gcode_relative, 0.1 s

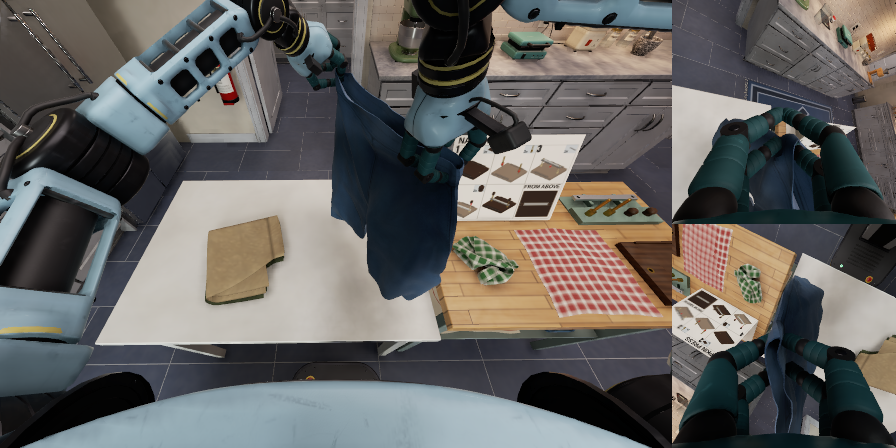R 391 -151 538, 14 -29 -95, -41 85 -32, 0, tips 18 -12 128, 19 5 127, -19 8 128, -19 -8 128. L 702 3 547, 63 -48 -61, -1 -79 61, 0, tips 19 4 131, 19 -6 132, -19 -9 130, -19 4 131. Base. Head 0 54. Camera 131 -1 761, 58 0 -82, 0 -100 0

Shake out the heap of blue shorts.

T1 G91 G1 X-0.8 Y0.4 Z0.2 A0.0 B0.0 C0.0 S0.0
T2 G91 G1 X-0.8 Y0.4 Z0.4
